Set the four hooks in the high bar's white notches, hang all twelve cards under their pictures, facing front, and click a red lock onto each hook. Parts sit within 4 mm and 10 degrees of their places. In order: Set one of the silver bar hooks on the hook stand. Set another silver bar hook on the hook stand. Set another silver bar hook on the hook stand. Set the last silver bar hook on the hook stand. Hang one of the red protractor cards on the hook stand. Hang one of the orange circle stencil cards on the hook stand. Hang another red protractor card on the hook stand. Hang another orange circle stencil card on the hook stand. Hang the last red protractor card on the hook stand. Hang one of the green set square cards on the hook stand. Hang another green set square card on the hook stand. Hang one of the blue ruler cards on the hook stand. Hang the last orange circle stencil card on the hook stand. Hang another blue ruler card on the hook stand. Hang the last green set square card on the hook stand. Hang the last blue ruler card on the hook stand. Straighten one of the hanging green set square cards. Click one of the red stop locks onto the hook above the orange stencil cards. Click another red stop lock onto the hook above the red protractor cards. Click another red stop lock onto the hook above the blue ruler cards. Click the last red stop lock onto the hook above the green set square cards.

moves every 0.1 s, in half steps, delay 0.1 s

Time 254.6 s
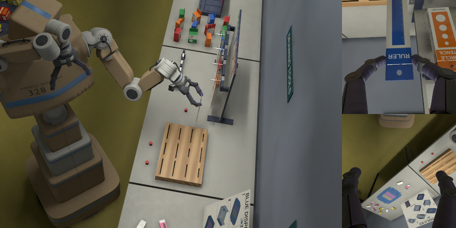C555 R421798498505600492584500555126t500426646i500574647e361760490 L557867537570570488516500599041t500529646i500471646e477874549

L509506618
L513506617
L515506617
L517506619
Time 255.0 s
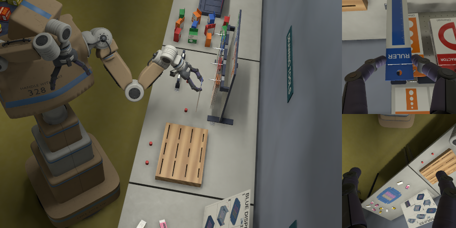C555 R421798498505600492584500555126t500426646i500574647e361760490 L559869560570571488516500599041t500529646i500471646e478872547

L515508621e549470527
L515506619e551470539
L515506619e551474555
L515506617e546480568
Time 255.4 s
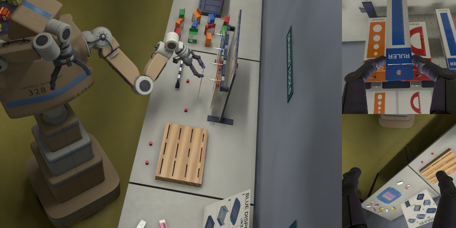C555 R421798498505600492584500555126t500426646i500574647e361760490 L563872585570570488516500599041t500529646i500471646e488865551

L515506617e540484580
L514504609e530490583
L512504592502498498500e520494577
L507502569
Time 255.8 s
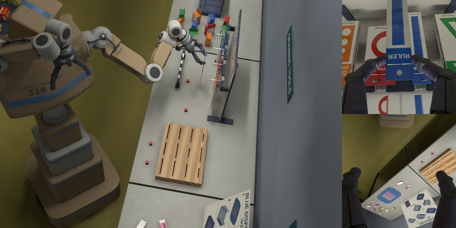C555 R421798498505600492584500555126t500426646i500574647e361760490 L566874608570570488516500599041t500529646i500471646e497860565

L504498545
L501496522
L497496508
L496496501500498500500
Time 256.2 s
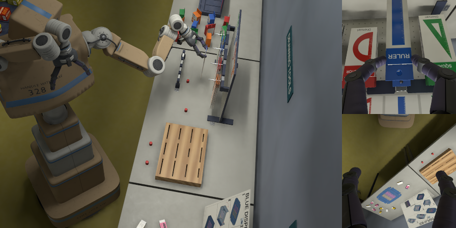C555 R421798498505600492584500555126t500426646i500574647e361760490 L568875619570570489516500599041t500529646i500471646e499859574

hold
hold
L502488500
L510480499
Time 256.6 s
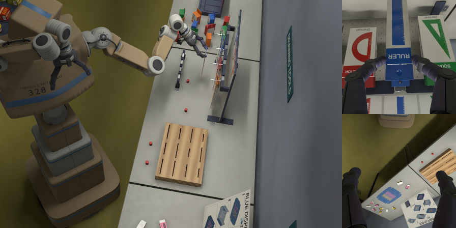C555 R421798498505600492584500555126t500426646i500574647e361760490 L568875619570570490515500599041t500529646i500471646e499859574

L520476499500502500500
L529478498
L535484496
L537490495
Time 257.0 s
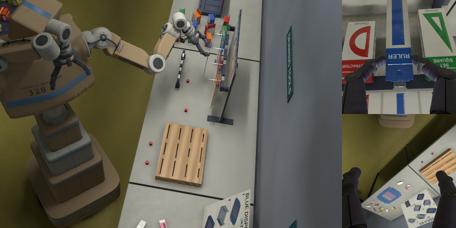C555 R421798498505600492584500555126t500426646i500574647e361760490 L573871619570571489516500599041t500529646i500471646e500858577

L543492494
L545494492
L535496492
L521496497
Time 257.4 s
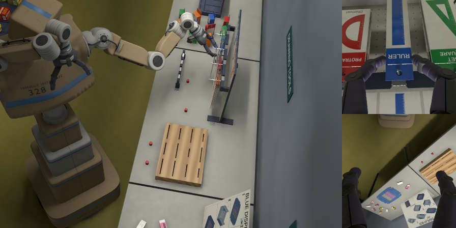C555 R421798498505600492584500555126t500426646i500574647e361760490 L582871617570571489516500599041t500529646i500471646e500858584

L506496499
hold
L496496499
hold
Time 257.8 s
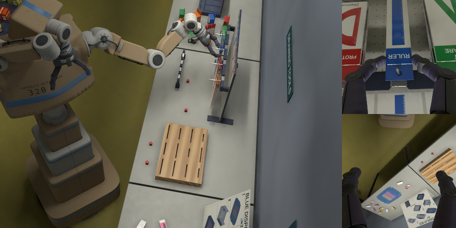C555 R421798498505600492584500555126t500426646i500574647e361760490 L585871617570570489516500599041t500529646i500471646e499858586

hold
hold
Lt500491498i500513497
Lt500496499i500505499
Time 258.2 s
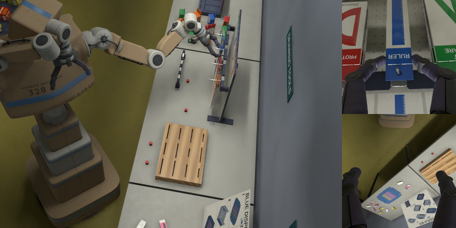C555 R421798498505600492584500555126t500426646i500574647e361760490 L585871617570570489516500599041t500529646i500471646e499858586

Lt500501500i500499500
Lt500503500i500497500
Lt500505500i500496500
Lt500506500i500494500
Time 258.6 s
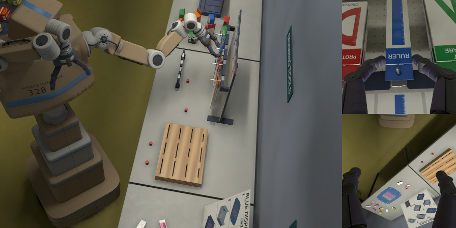C555 R421798498505600492584500555126t500426646i500574647e361760490 L585871617570570489516500599044t500530646i500469646e499858586

Li500496500
hold
hold
L488496502
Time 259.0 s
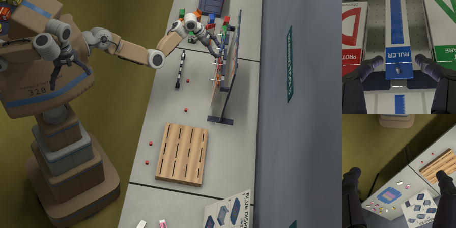C555 R421798498505600492584500555126t500426646i500574647e361760490 L585871617570570489516500599054t500536646i500465646e499858586

L473496505t500503500i500496500
L450494512500500502500t500515500i500484500
L431492521499500504500t500517500i500482500
L426490543501500506500t500514500
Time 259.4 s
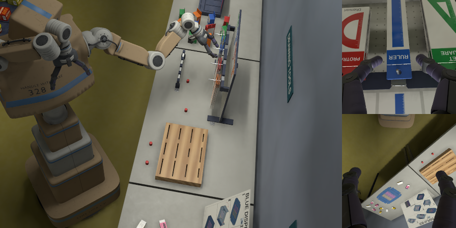C555 R421798498505600492584500555126t500426646i500574647e361760490 L580871618570571489516500599062t500540646i500461647e500858583

L429488565501500510500
L457486583502500512500
L486486591502500512500
L528488580503500510500
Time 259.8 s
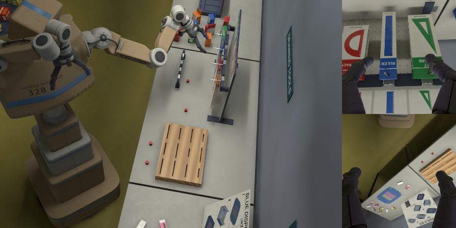C555 R421798498505600492584500555126t500426646i500574647e361760490 L568869629566574490516500599090t500554646i500447647e502853585

L558488564501500510500
L559492542501500508500
L545494526501498504500
L525496511502498500500
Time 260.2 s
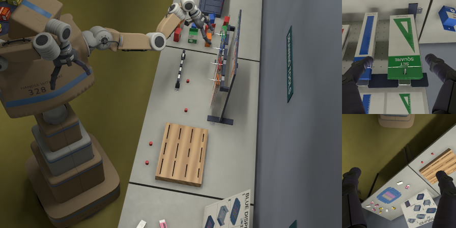C555 R421798498505600492584500555126t500426646i500574647e361760490 L577868643560579489517501599090t500554646i500447646e500846606

hold
hold
hold
L496496499500500500500
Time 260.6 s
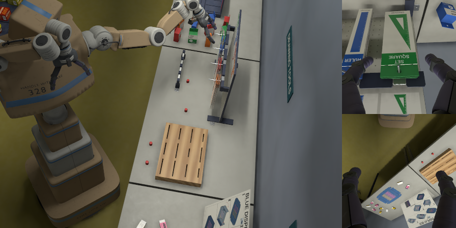C555 R421798498505600492584500555126t500426646i500574647e361760490 L581868645560580490516500599090t500554646i500447646e499844610

hold
L498496500
L504500499
L512500498
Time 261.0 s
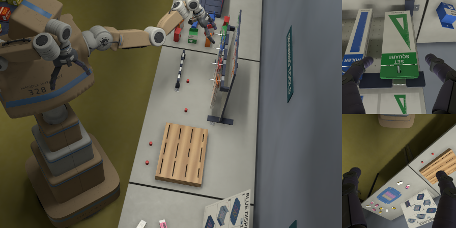C555 R421798498505600492584500555126t500426646i500574647e361760490 L581868645559580490516500599090t500554646i500447646e499843610

L523502495
L531504494
L535506492
L535504492
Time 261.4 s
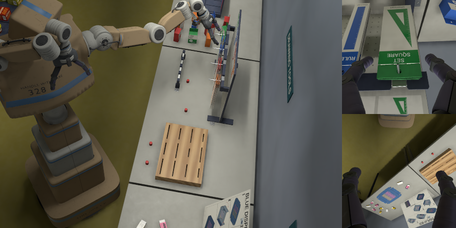C555 R421798498505600492584500555126t500426646i500574647e361760490 L587870644559580490516500599090t500554646i500447646e499840612

L529502494
L519500494
L510498497
L502496498
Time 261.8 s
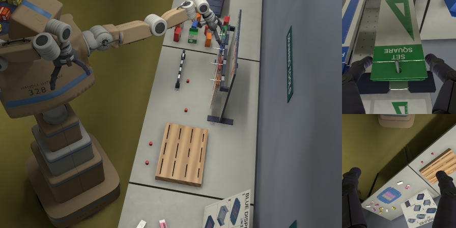C555 R421798498505600492584500555126t500426646i500574647e361760490 L594871642559580490516500599090t500554646i500447646e500830615

hold
hold
Lt500495500i500504500
Lt500493500i500505500
Lt500494500i500505500
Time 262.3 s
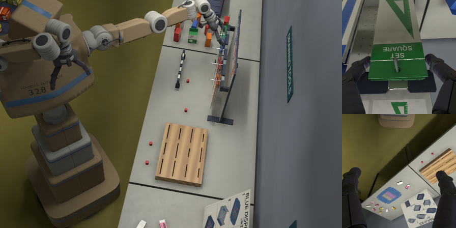C555 R421798498505600492584500555126t500426646i500574647e361760490 L594871643559580490516500599087t500552646i500448646e500826616

Lt500498500i500505500
Li500505500
Lt500503500i500502500
Lt500498500i500506500
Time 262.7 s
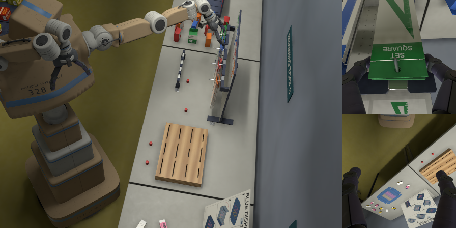C555 R421798498505600492584500555126t500426646i500574647e361760490 L594871643559580490516500599080t500549646i500452646e500826616

Lt500493500i500511500
Lt500493500i500512500
Lt500491500i500514500
Li500514499
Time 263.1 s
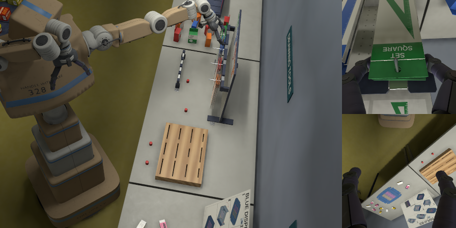C555 R421798498505600492584500555126t500426646i500574647e361760490 L594871643559580490516500599078t500549646i500454647e500826616

hold
Li500513499
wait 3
L490496499
L488496498
